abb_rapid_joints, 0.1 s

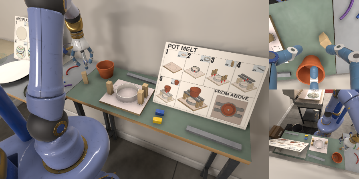R joints -33 22 36 99 -14 64 -12, 265 406 144, 0 -1 -100, 9 100 -1, 52, tips 0 -34 147, 30 17 146, -29 17 147. Torso joints 507. Base. Camera 131 -397 606, 36 67 -65, 87 -49 -3
MoveAbsJ [-32.7,21.8,35.8,99.0,-13.7,63.6,-12.2], vmax, fine, tool0;
g_MoveTo 51.7;
Set_thumb [0.0,-34.0,146.6];
Set_index [29.6,16.8,146.2];
Set_middle [-29.1,16.8,146.8];
Set_torso [507.5];
Set_base [0.0,0.0,0.0];

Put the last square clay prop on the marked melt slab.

MoveAbsJ [-36.9,26.0,35.5,97.2,-16.3,61.5,-8.4], vmax, fine, tool0;
g_MoveTo 51.9;
Set_thumb [0.0,-34.9,146.5];
Set_index [29.7,16.8,146.1];
Set_middle [-29.2,16.7,146.9];
Set_base [0.0,0.1,0.0];
